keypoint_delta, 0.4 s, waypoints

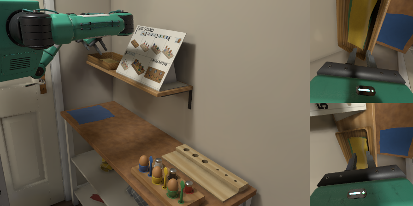R -306 292 1632, 44 83 34, -68 55 -48, 30. L -413 293 1777, 43 84 34, -67 55 -50, 30. Base. Camera 741, 1 35 93, 100 -3 0

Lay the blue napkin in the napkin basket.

R448521467516480511521489514 L447522467524488516518478511 B500500500
